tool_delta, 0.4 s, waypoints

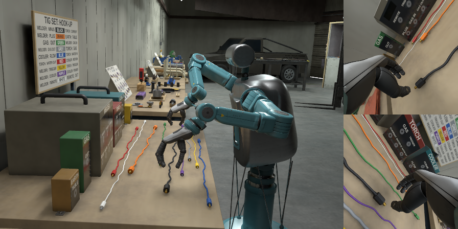R 36 444 1854, -7 96 26, -100 -8 3, 35, tips 15 21 124, 24 72 126, 6 72 125. L 8 420 1127, -8 96 -25, 100 7 -3, 35, tips 15 -22 124, 24 -72 126, 6 -72 125. Base. Camera 1324, 1 21 98, 100 -3 0

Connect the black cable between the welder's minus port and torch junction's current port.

R500500500500500500501t500499500i500500500m500500500 L489494530499503501501t500501500i500500500m500501500
